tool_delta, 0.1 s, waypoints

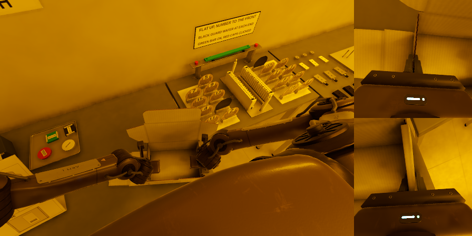R 104 770 259, -2 98 21, 100 0 6, 18. L -125 759 254, -3 92 40, 100 0 7, 2. Base. Camera 788, 0 83 55, 100 0 0

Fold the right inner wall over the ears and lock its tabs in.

R503501501499504501500 L502498501499503501498 B500500500
